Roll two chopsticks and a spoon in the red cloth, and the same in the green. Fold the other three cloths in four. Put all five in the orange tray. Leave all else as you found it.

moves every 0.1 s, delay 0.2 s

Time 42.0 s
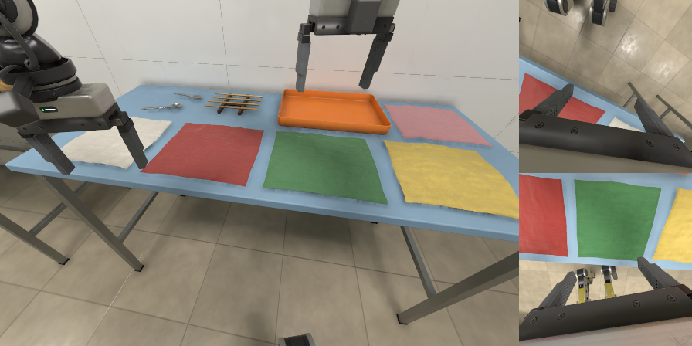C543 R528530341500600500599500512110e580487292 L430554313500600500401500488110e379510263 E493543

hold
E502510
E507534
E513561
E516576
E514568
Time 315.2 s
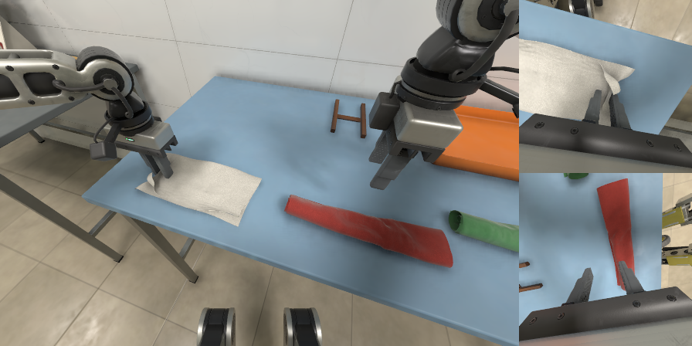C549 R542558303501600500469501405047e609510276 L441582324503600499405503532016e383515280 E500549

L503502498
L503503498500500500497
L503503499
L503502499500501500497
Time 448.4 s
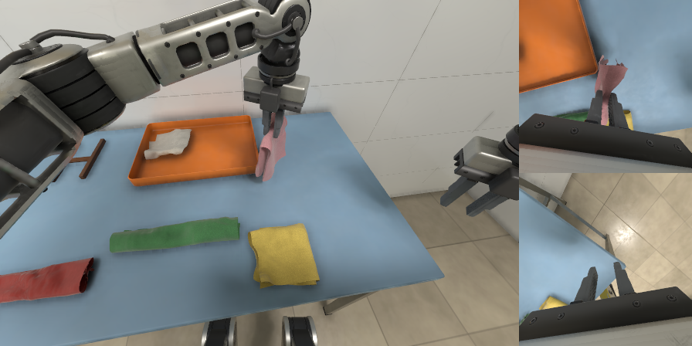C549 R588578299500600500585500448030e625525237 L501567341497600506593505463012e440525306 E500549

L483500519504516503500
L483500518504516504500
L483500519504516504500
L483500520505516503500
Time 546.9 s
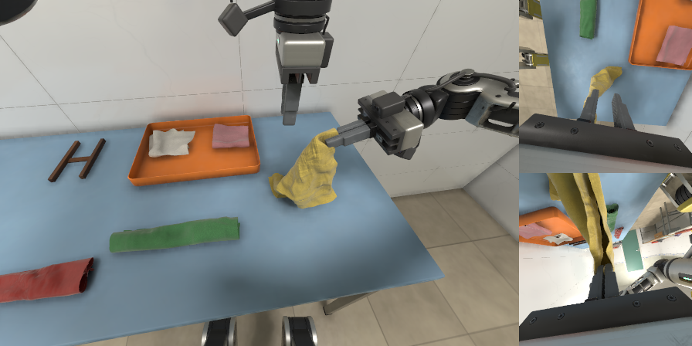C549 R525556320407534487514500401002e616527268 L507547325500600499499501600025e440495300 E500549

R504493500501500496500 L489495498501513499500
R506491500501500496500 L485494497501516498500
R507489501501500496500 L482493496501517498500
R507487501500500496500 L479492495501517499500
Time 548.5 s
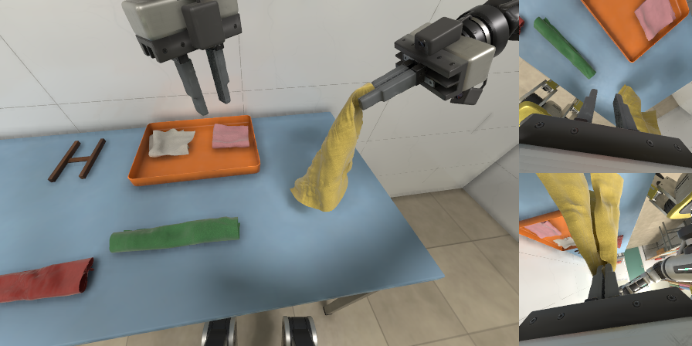C549 R534536321417555488514500401002e616517267 L476537318511599502578490562030e403499291 E500549

R500489500501500497500e497489502 L486502496504516496500
R499489500501500497500e497490502 L486502496504516497500
R500490500501500497500 L487502495505515497500
R500491500500500497500 L488503495505515496500
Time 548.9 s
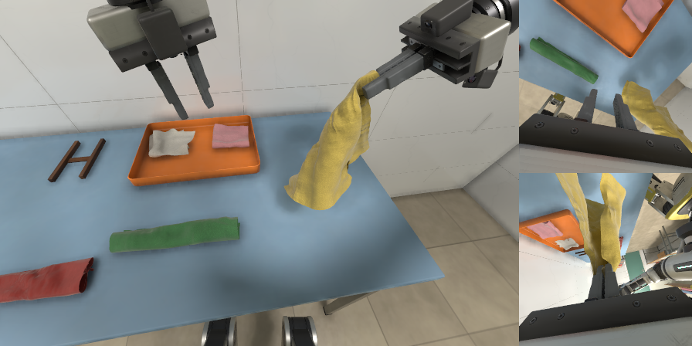C549 R534532321419558488514500401002e615514267 L471537316517598506588482544030e396502288 E500549

R500490500500500497500 L488504496505515496500
R500491500500499497500 L487505496504515496500
R500491500500500497500 L488505496504515496500
R500491500501500497500 L489505496504516497500
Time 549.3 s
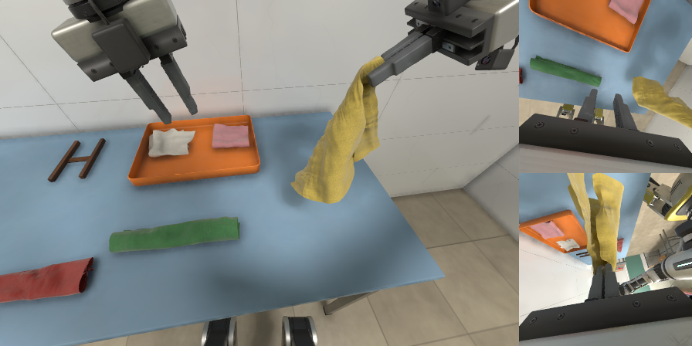C549 R534527321422562489514500401002e614511269 L465539314524597509595474519030e387508282 E500549

R500491500501500497500 L489506496505516497500
R500492500500500497500 L489507496505515496500e485510484
R500492500500500496500 L490508496505515496500e487507484
R500492500501500496500 L491508496505515497500e488510486
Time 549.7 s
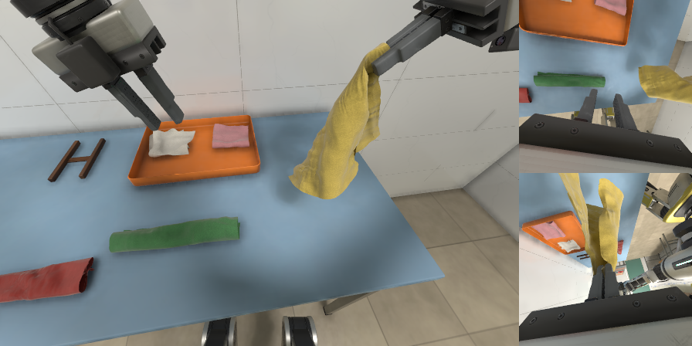C549 R534524321425565489515500401002e613509269 L461541312531595509595470498030e382512278 E500549

R500492500501500497500 L491509496504516497500e489512487
R500493500500500498500 L492509497504515496500e491509487
R500495500500500498500 L494508498503511497500e493507490
R500496500 L496505498502507498500
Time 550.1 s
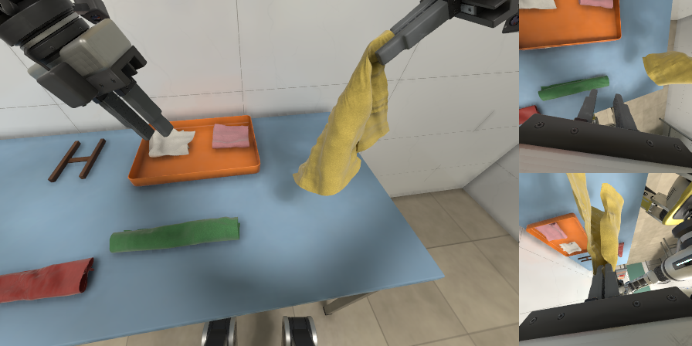C549 R534520321428569490514500401002e611506270 L456545311537592507590466474030e377517271 E500549

L498502499
L500501500501501500500
hold
hold
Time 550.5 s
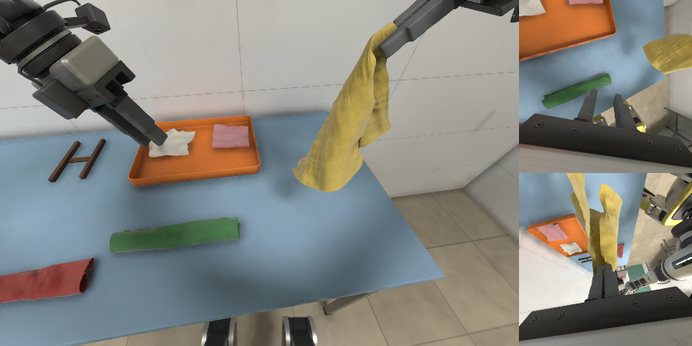C549 R534519321430570490514500401002e611505271 L454547310542591506585463462030e375519268 E500549

hold
hold
hold
R500500500500500499500
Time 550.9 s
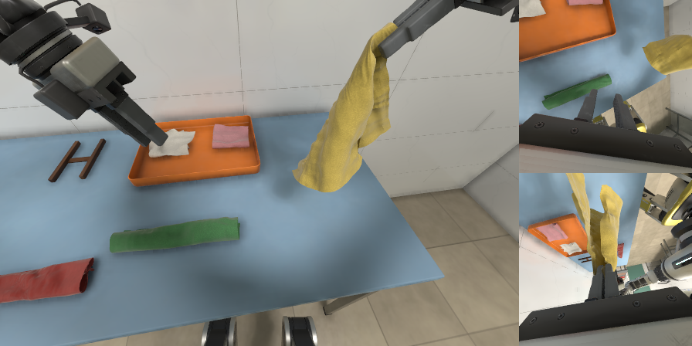C549 R534519321430570490514500401002e611505271 L455547310541591506585464462030e375519268 E500549

hold
hold
hold
hold
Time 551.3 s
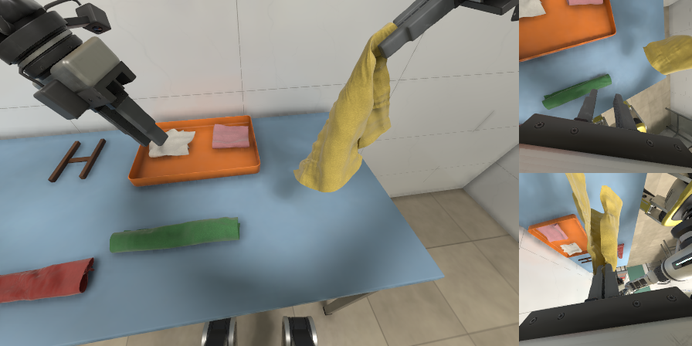C549 R534519321430571490514500401002e610505271 L455547310541591506585464462030e375519268 E500549

hold
hold
hold
hold
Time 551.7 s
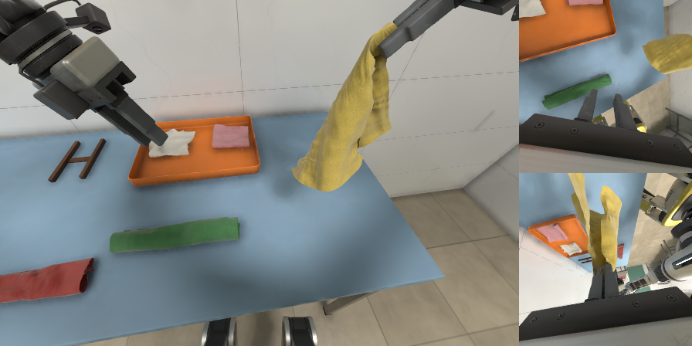C549 R534519321430571490514500401002e610505271 L455547310541591506585464462030e375519268 E500549

hold
hold
hold
hold
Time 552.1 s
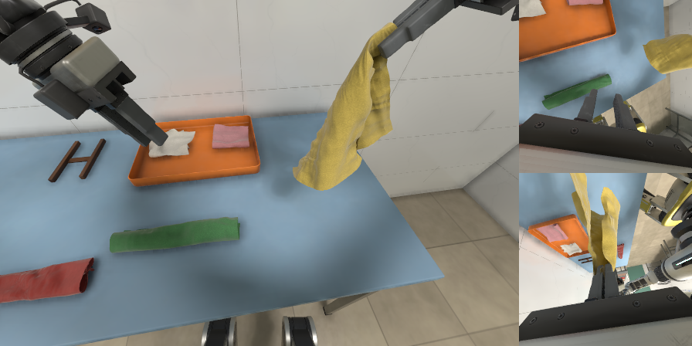C549 R534519321430571490514500401002e610505271 L455547310541591506585464462030e375519268 E500549

hold
hold
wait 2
R500500500501500497500 L501502500501502498500
R501499500501500493500 L502504500503504496503
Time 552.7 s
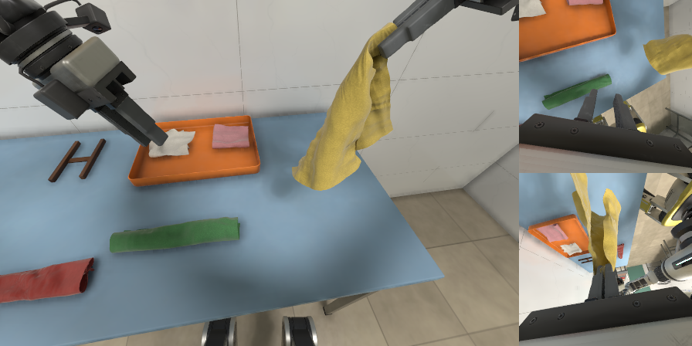C549 R534519321430571490514500401002e610505271 L455547310541591506585464462030e375519268 E500549

R502499500501500490500 L503507500506506495500
R502499501502500487500 L504508501508508493500
R502499501502500486500 L505509501508509492500
R502499500502500485500 L504509501508509492500
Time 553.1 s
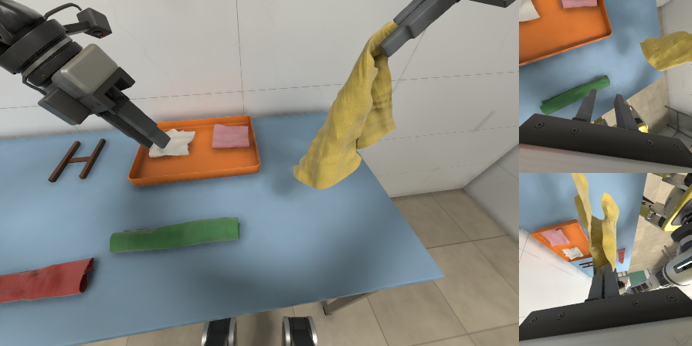C549 R534519321437577491514500401002e609502272 L455549310546588508581462456033e373521266 E500549

R503499500502500486500 L505509501508509492500
R502498500502500486500 L505508501508508492504
R502499501502500486500 L505509500507508493500
R501499501503500485500e486483503 L506509500507509493500
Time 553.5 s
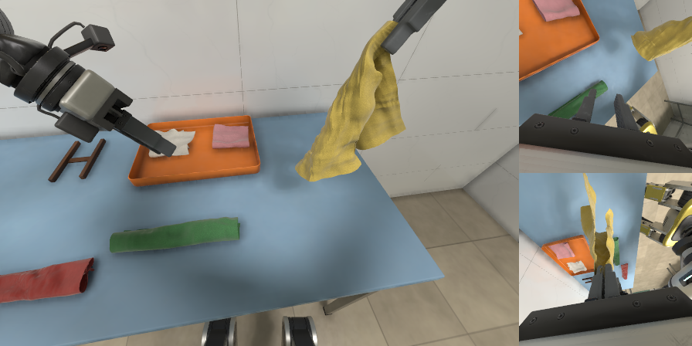C549 R535518321457590494514500401002e603495275 L458553311559580512568459439034e370525259 E500549

R501500500502500486500 L506509501508509492500
R501499499502499486500 L505509501508508492503
R501499500502499486500 L506509501508508492500
R500500500502500486500 L506509501508508492500
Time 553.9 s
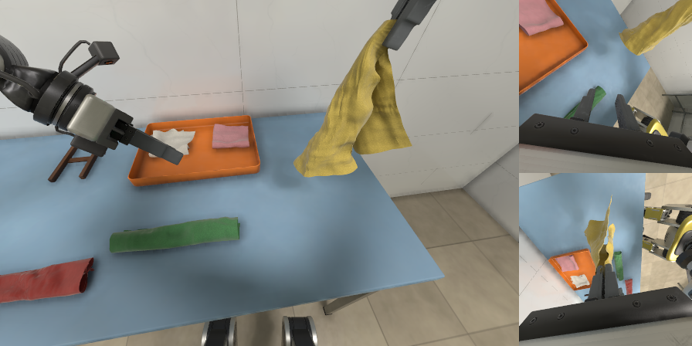C549 R536518322474597496514500401002e598490276 L460556311568573512556460428037e369527257 E500549

R500500500502500486500 L506509501509507493500
R500500500502500485500 L506508501510506494500
R500500500502500486500e482486501 L506508500511506494500
R500500500503500486500e482483498 L506509501511505494503
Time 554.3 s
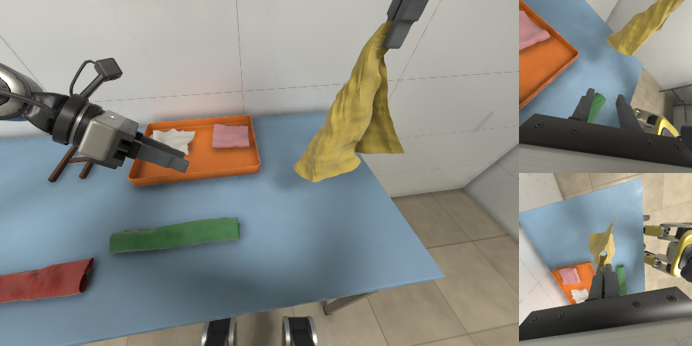C549 R536518321495600499515500401002e592485278 L462560311577563512543463418040e368530254 E500549

R500500500503500486500e480481496 L507509501510505494500
R500500500502500486500e478480495 L507509501510505494500
R500500500502500486500e477481494 L507509501510505494500
R500499500502500486500e476482495 L507509501511505494500
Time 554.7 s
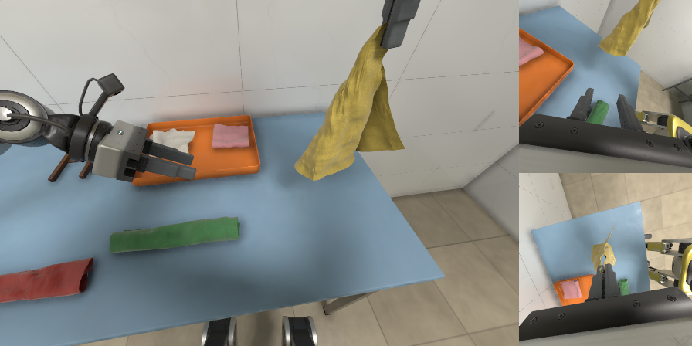C549 R536517322516599503515500401002e584478278 L465564312583554515533474409043e368532253 E500549

R500500500502500486500 L507509501511505493500
R500500500502500486500 L507509501511506493500
R500501500502500486500 L507509502511506494500
R500500500502500486500e477490497 L508508501510505494500
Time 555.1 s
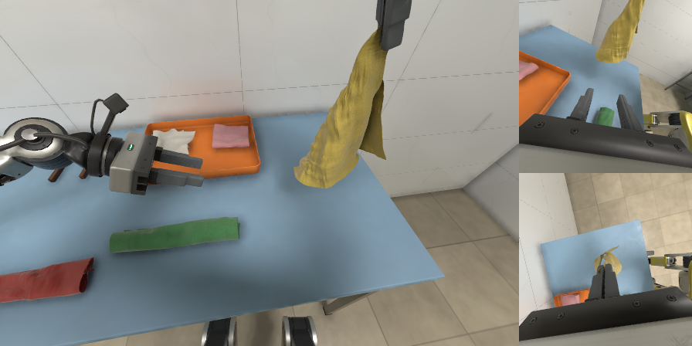C549 R536517322537593505514500401002e574471276 L468568312589543516524486404043e368535253 E500549

R500500500502500489500 L506507501508504495500
R499499500501500492500e484492495 L504504500506503497500
R500500500 L502502500
L501501500
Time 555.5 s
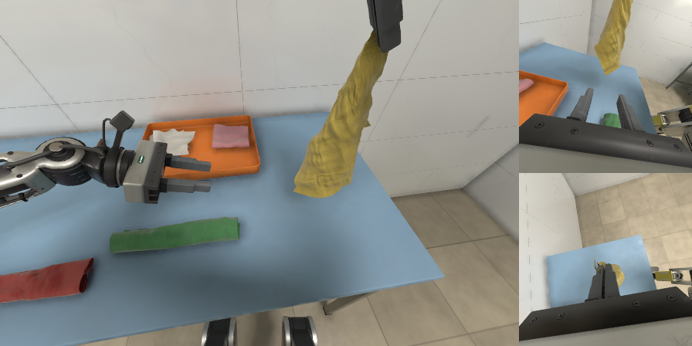C549 R536518322555583508514500401002e564467275 L472572313594532514516499401043e370541254 E500549

hold
hold
hold
hold
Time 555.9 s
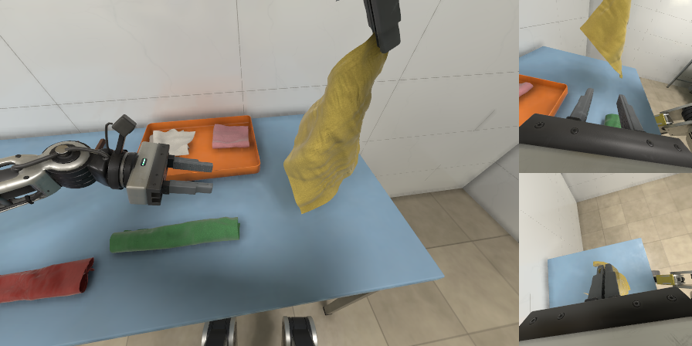C549 R536518322557582508514500401002e563466275 L472572312594532514515500401043e370541254 E500549

hold
hold
hold
hold
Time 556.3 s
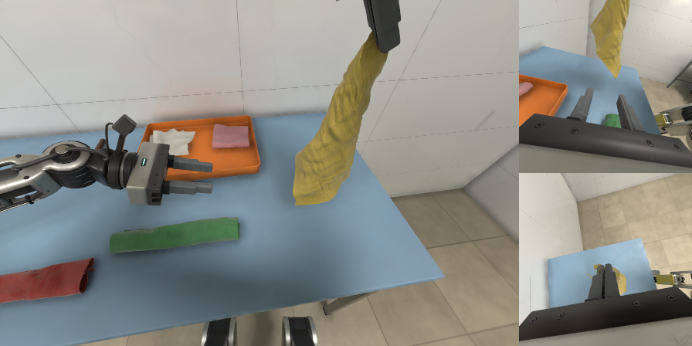C549 R536518321557582508514500401002e563466275 L472572312594532514515500401043e370541254 E500549

hold
hold
hold
hold
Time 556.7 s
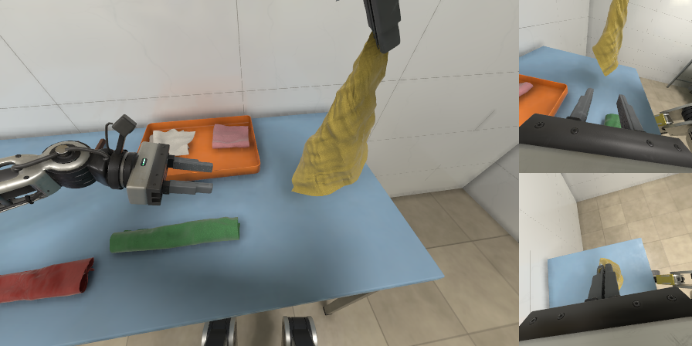C549 R536518322557582508514500401002e563466275 L472572312594532514515500401043e370541254 E500549

hold
hold
hold
hold
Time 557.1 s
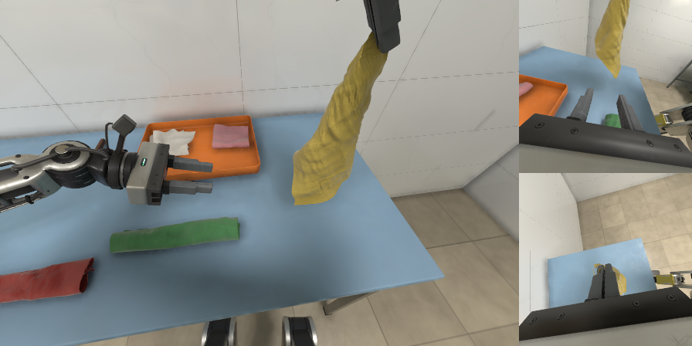C549 R536518322557582508514500401002e563466275 L472572312594532514515500401043e370541254 E500549

hold
hold
hold
hold
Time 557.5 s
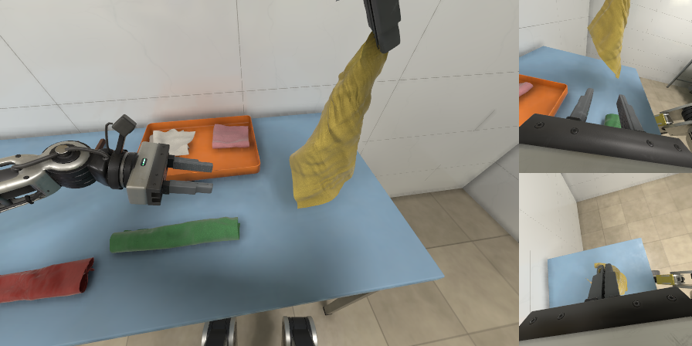C549 R536518322557582508514500401002e563466275 L472572312594532514515500401043e370541254 E500549

hold
hold
hold
hold
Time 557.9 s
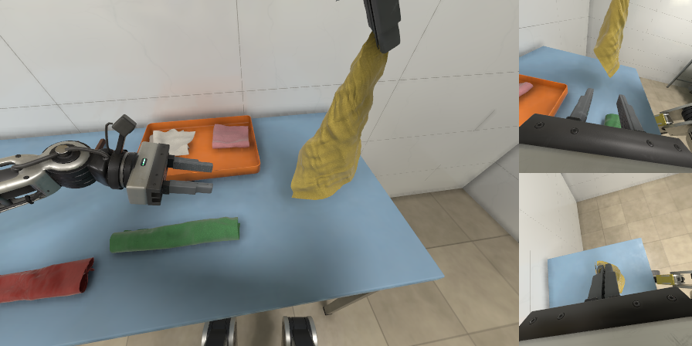C549 R536518322557582508514500401002e563466275 L472572312594532514515500401043e370541254 E500549

hold
hold
hold
hold
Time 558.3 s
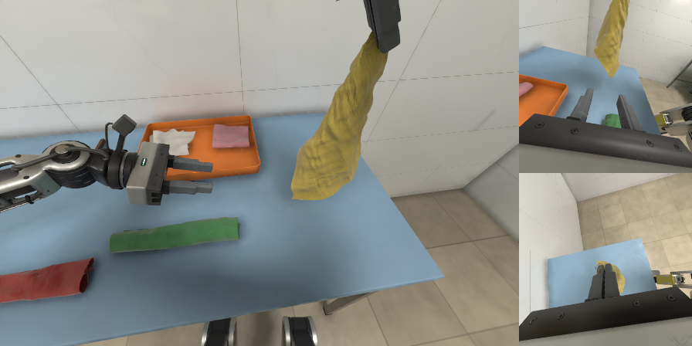C549 R536518322557582508514500401002e563466275 L472572312594532514515500401043e370541254 E500549

hold
hold
hold
hold
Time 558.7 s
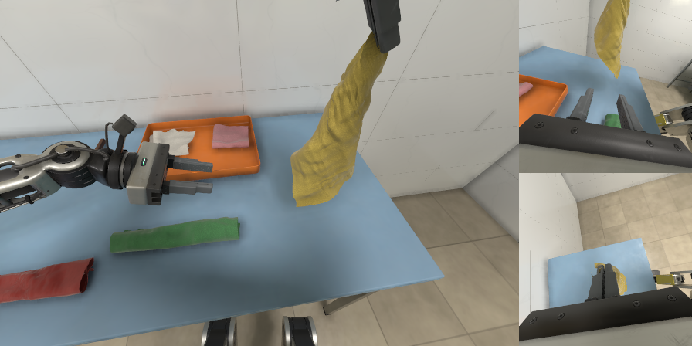C549 R536518322557582508514500401002e563466275 L472572312594532514515500401043e370541254 E500549

hold
hold
hold
hold
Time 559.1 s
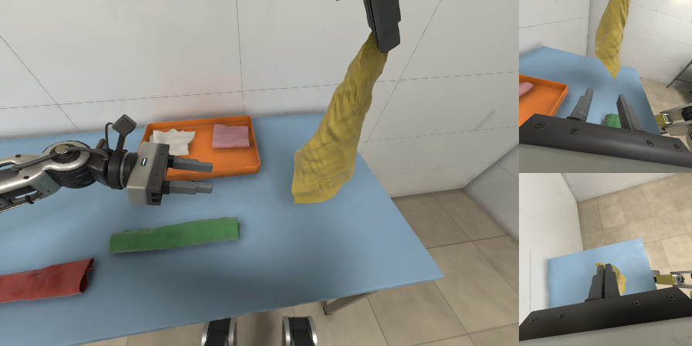C549 R536518322557582508514500401002e563466275 L472572312594532514515500401043e370541254 E500549

hold
hold
hold
hold
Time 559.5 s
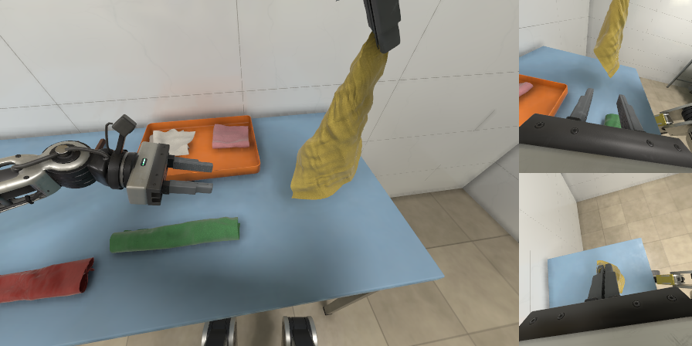C549 R536518322557582508514500401002e563466275 L472572312594532514515500401043e370541254 E500549

hold
hold
hold
hold
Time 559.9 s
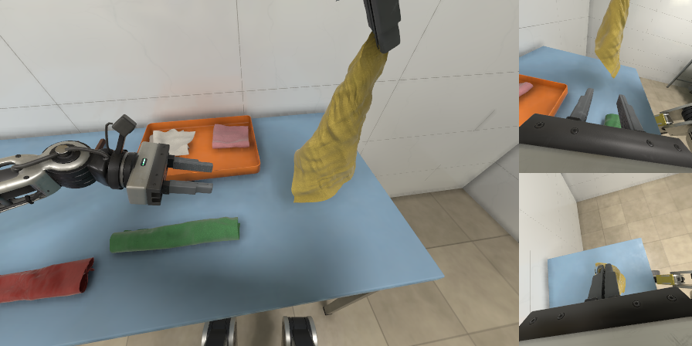C549 R536518322557582508514500401002e563466275 L472572312594532514515500401043e370541254 E500549

hold
hold
hold
hold
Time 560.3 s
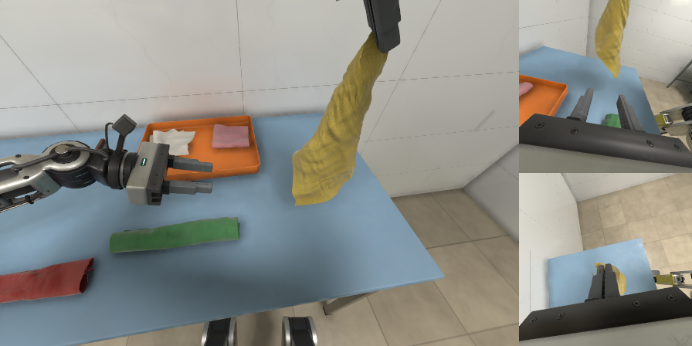C549 R536518322557582508514500401002e563466275 L472572312594532514515500401043e370541254 E500549

hold
hold
hold
hold
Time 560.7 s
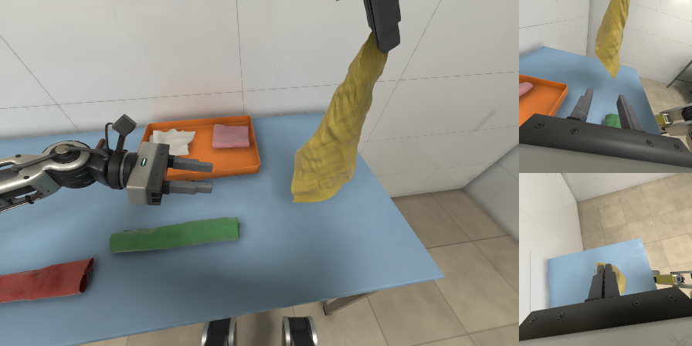C549 R536518322557582508514500401002e563466275 L472572312594532514515500401043e370541254 E500549

hold
hold
hold
hold
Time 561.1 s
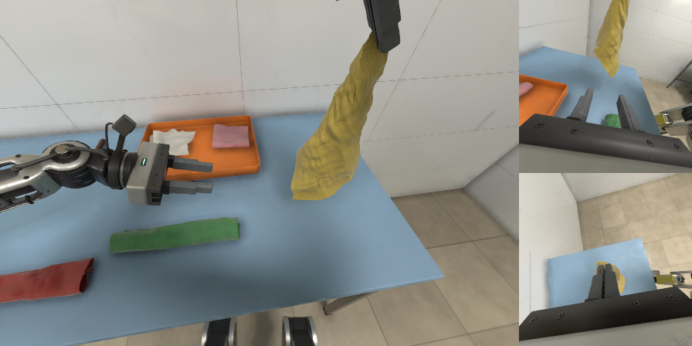C549 R536518322557582508514500401002e563466275 L472572312594532514515500401043e370541254 E500549

hold
hold
hold
hold
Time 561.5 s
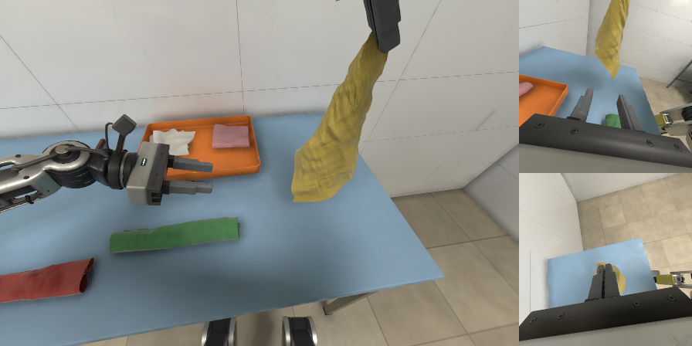C549 R536518322557582508514500401002e563466275 L472572312594532514515500401043e370541254 E500549

hold
hold
hold
hold
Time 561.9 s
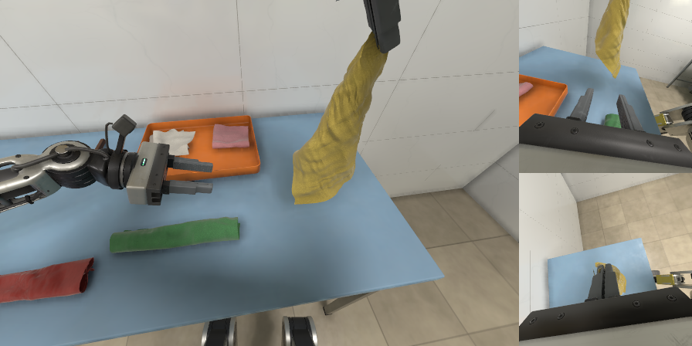C549 R536518322557582508514500401002e563466275 L472572312594532514515500401043e370541254 E500549

R503500510502500500500 L497499500501501502500
R507499521504500500500 L494498500502501505500
R511499531505500501500 L491498501503502508500
R512499537506499501500 L489498501503503510500
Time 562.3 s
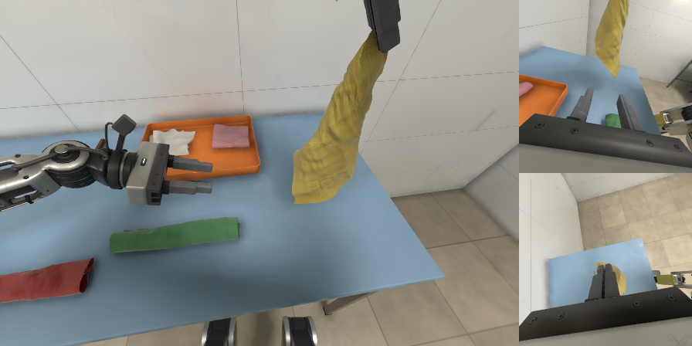C549 R537518324557582509514501401002e563467276 L471572313593533514514501401043e370540254 E500549

R513500539507499501500 L488497501503502510500
R512500538508500501500e497507508 L488497501504502510500
R512499536508500501500e496506507 L488497501504503511500
R511499534507499501500 L488497502504503511500
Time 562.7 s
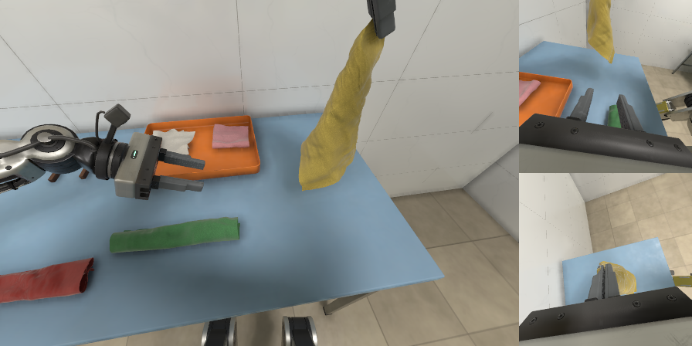C549 R541517338556582515514509401002e564470280 L467571313589544513511507401043e369537254 E500549

R511500533507499501500 L488497502504504511500
R511500532507500501500 L488497502505505511500
R511500532506500502500 L487497503505507511500
R511501532506499502500 L487497504506508512500
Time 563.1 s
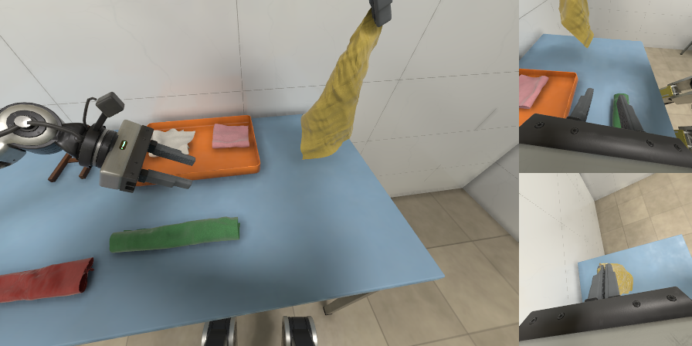C549 R547517353554581524514519403002e562473283 L462569313581557512505514401043e368534253 E500549

R511502532506499502500e500515513 L487497504506508512500
R510502530506499502500e501516513 L488496504506507512500
R509502526505499503500 L488497504506507512500
R508502520505499502500 L489498504506508512500
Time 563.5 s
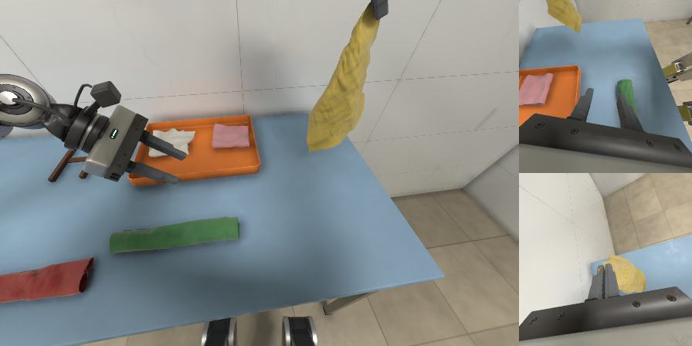C549 R552517368551580532514529405002e562481290 L456568315570571509489523403043e369532256 E500549

R505503513505500502500 L491498504506509512500
R502506506504500502500 L493499504505509512500e504494512
R499511497 L494500503504509512500
R497517490500500499500 L494500503504509511500
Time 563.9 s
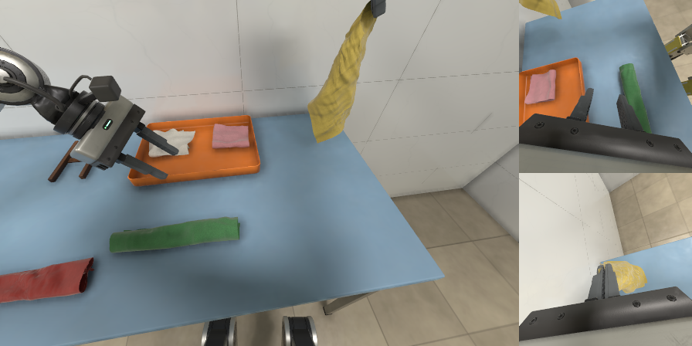C549 R555518375549579537514535407002e562483292 L452567317559580509475528407043e370531259 E500549

R495524485498500499500e513504499 L495500503504509511500
R494528482498500499500e515507500 L496500503503510511500
R494528481 L498500503503510511500
R493526480499501499500 L498500503503509511500
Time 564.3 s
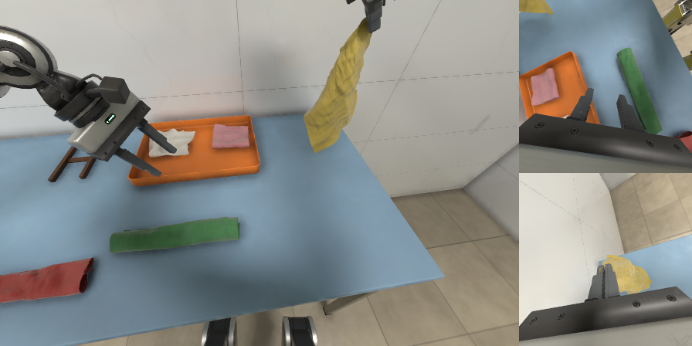C549 R554526372549579538514536408002e566483291 L449567318546589507458528414043e373530265 E500549

R493524479499502500500 L498500503503508509500
R493524479498502500500 L499500503501507506500
R493523478499502500500 L500500502501507505500
R493523477499502500500 L500500502501507505500
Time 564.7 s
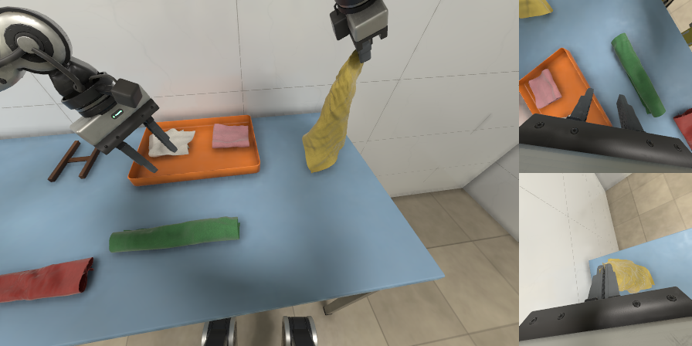C549 R551537364550579536513534407002e571484290 L448567319532595505443524422043e376528271 E500549

R493522476499502500500 L499500502501507505500
R492522475499502500500 L499500502501507505500
R492522475499502500500 L500500502501507505500
R492522475499503501500 L500500502501507505500
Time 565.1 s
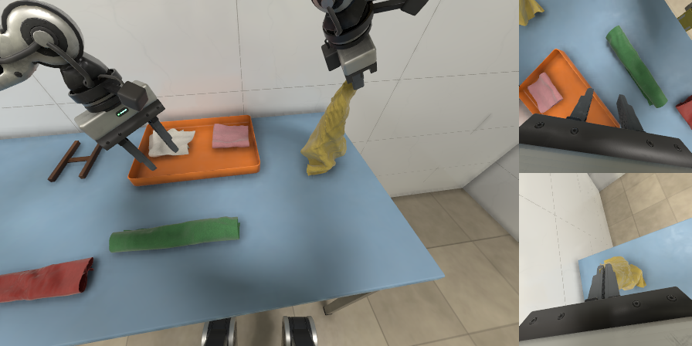C549 R548547354551579534511533406002e573485290 L448567320526597504433520429043e378528274 E500549

R492522475500503501500 L500500503501506504500
R491522475500504501500 L500500503501506504500
R491522475501506502500e494502504 L500500502501506504500
R491522475502509503500e493502504 L500500503501505503500
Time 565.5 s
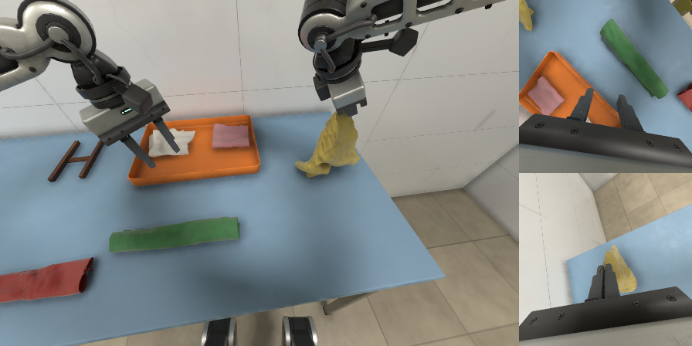C549 R544557342552579531506533406002e573487291 L448567322519598503424516437043e381527278 E500549

R491522474503510503500 L499500503501505502500
R491522474503510503500 L499500503500505502500
R491522475504510504500 L500500503500505503500
R491521475504510504500 L500500503500505503500
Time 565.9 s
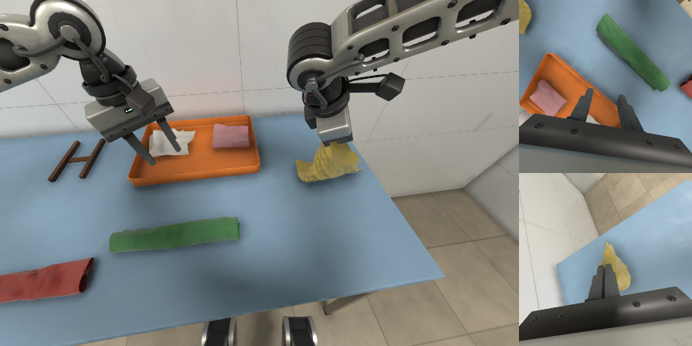C549 R540566332553580528495536407002e570488293 L448567323515599503419514443043e382527279 E500549

R491520475503510504500 L500500502500504503500
R491520476503510504500 L500500502500504502500
R492519476503511504500 L500500501501505502500
R492518477504512504500 L500500501501504502500
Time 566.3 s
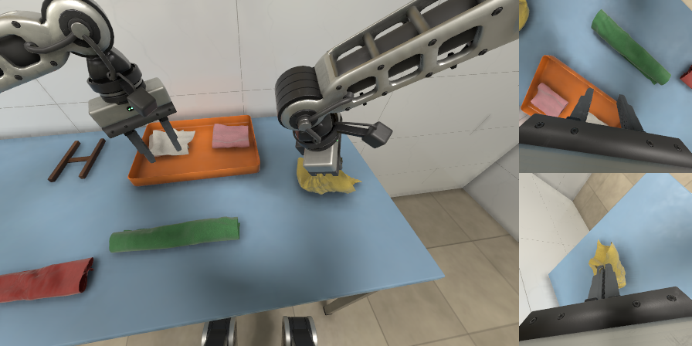C549 R536576320552582524478540411002e566492296 L448567324510599502414510449043e384526282 E500549

R491517477505513504500 L500500500500503503500
R491517478505513504500 L500500500499502503500
R492516478505514505500e489507505 L500500500499502502500
R492516478505514505500e490507505 L500500500500503502500
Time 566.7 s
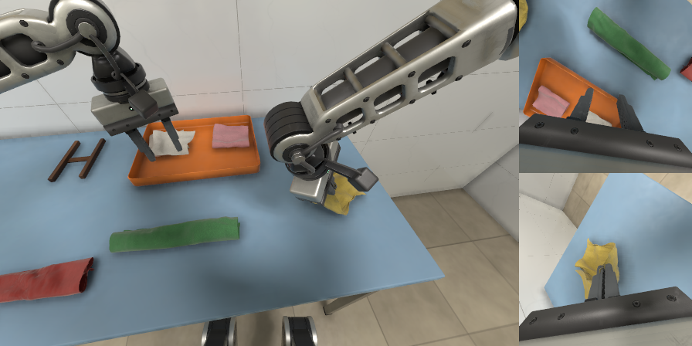C549 R533583311551583521462544418002e563495298 L448567324507600502412507454043e385526283 E500549

R492515478505514505500e490508505 L500500500500503502500
R491515479504514505500 L500500500500502503500
R492514480505514505500 L500500500500502503500
R492514480505514505500 L500500500500502502500
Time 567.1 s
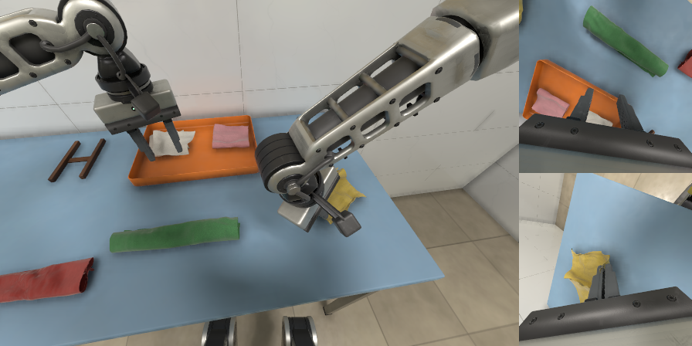C549 R529590301549585517444546431002e558498301 L448567324504600501410504457043e386526284 E500549

R494511484504511504500 L500500500500502501500
R496507490502507503500 L500500500500501501500
R498503495501504502500
hold
